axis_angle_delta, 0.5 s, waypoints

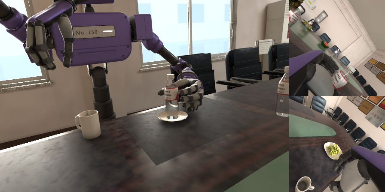R 606 -230 313, 0 -1 -100, 56 -83 1, 42, tips 26 48 217, 41 116 220, 11 116 220, -17 70 116, -37 68 104. L 706 219 124, 27 -96 -1, -96 -27 -7, 105, tips 27 -17 218, 37 -148 219, 7 -147 219, -22 -148 213, -48 -152 191. Camera 1380 -196 334, -89 36 -26, 40 91 -9

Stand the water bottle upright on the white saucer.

right position: 0.1 -0.1 -0.1; rotation: 0.27 -0.44 -0.86 0.5; gripper: 4.2; thumb: 0.0 0.0 0.0; middle: 0.0 0.0 0.0; ring: 0.0 0.0 -0.1; little: 0.0 0.0 -0.1
left position: -0.8 3.1 0.5; rotation: 0.20 -0.66 0.72 0.7; gripper: 10.6; thumb: 0.0 0.1 0.0; index: 0.0 0.0 0.0; middle: 0.0 0.0 0.0; ring: 0.0 0.0 0.0; little: 0.0 0.0 0.0
